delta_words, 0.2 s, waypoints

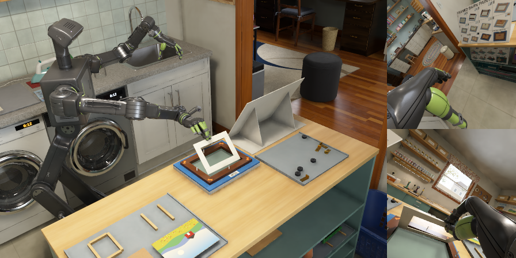R 11 915 1479, 48 64 -60, 30 -76 -57, 0, tips 15 39 124, 24 50 125, 7 53 125, -10 43 55, -22 42 51. L -174 731 2059, 0 100 0, -100 0 -6, 96, tips 15 12 123, 21 -106 124, 4 -106 125, -13 -107 122, -28 -104 102. Base. Camera 1061, -3 50 86, 100 6 0

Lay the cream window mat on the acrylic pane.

R down 6 near 8 tipaway 1 tipright 1 open 1t503511496i498498498m499494497r500500500l500500500 L right 0 tipaway 0 B500500500
